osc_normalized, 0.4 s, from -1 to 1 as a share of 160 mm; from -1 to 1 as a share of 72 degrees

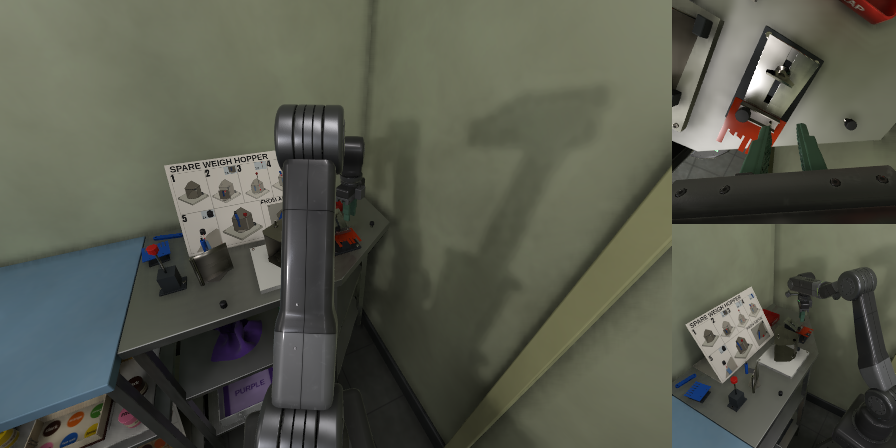R 622 -219 107, 0 0 -100, 71 -70 1, 28. Base. Camera -82 -20 601, 79 -17 -59, -21 -98 0

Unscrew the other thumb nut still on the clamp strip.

[-0.123, 0.242, -0.035, 0.004, 0.000, -0.465, 0.50, 0.000, 0.000, 0.000]
